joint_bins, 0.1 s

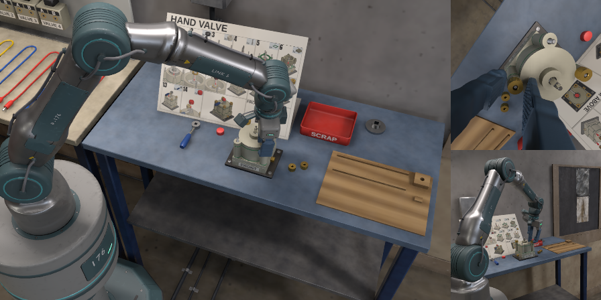R joints -31 30 90 14 59 1, 511 345 115, -8 19 -98, -38 90 20, 29. Torso joints 110. Base. Camera 730 -508 1055, -24 62 -75, 94 35 -1

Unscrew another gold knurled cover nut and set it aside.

127 125 134 123 117 175 81 128 128 128 128
